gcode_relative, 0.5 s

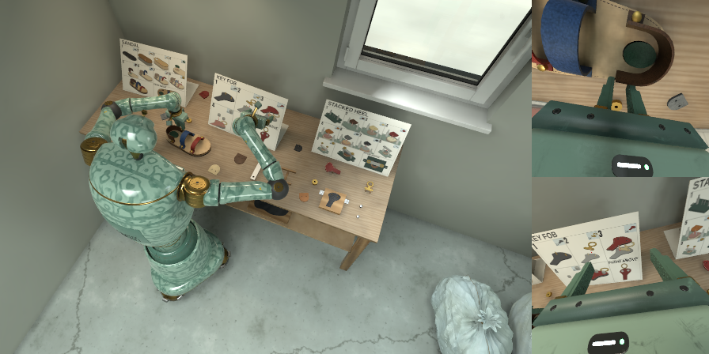R 565 -303 329, 82 0 -58, 1 -100 1, 99. L 525 166 52, -1 1 -100, 9 100 0, 22. Base. Camera -362 -730 1589, 44 19 -88, 39 -92 -1

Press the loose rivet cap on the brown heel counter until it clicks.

T2 G91 G1 X-0.7 Y0.2 Z-11.9
